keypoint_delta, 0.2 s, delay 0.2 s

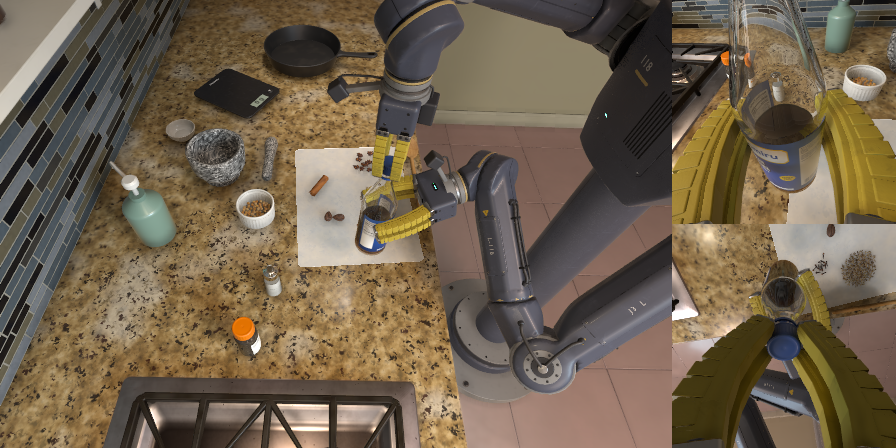R 105 477 470, 0 100 0, 29 0 96, 18. L 91 614 468, -94 27 -23, -24 -1 97, 62. Camera 788, 3 81 59, 100 -4 0

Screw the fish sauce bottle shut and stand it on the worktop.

R500504500501500504499500496 L500499500503500490498499511
